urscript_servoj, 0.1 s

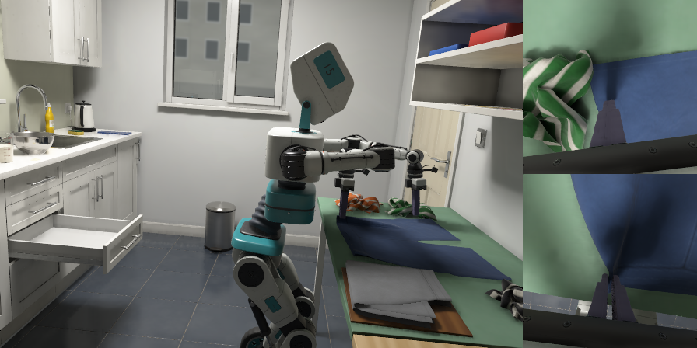R joints 96 -12 -96 99 -84 85 -76, 264 117 840, 1 -5 -100, 11 -99 5, 8. L joints 90 38 -92 70 88 -80 41, 609 265 842, 15 -3 -99, 15 -99 5, 0. Torso joints 283. Base. Camera 67 -1628 1353, -9 97 -20, 99 11 7
servoj([1.6828, -0.2162, -1.6722, 1.7199, -1.4682, 1.4836, -1.3269]) # right
rq_move(239) # right
servoj([1.5737, 0.6613, -1.6091, 1.2241, 1.5302, -1.3982, 0.7214]) # left
rq_move(255) # left
set_torso([0.283])
set_base([0.000, 0.000, 0.0000])

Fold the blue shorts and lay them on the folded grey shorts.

servoj([1.6860, -0.2135, -1.6683, 1.7206, -1.4640, 1.4870, -1.3285]) # right
rq_move(247) # right
servoj([1.5771, 0.6600, -1.6070, 1.2231, 1.5314, -1.4040, 0.7218]) # left
set_base([0.000, 0.000, 0.0001])
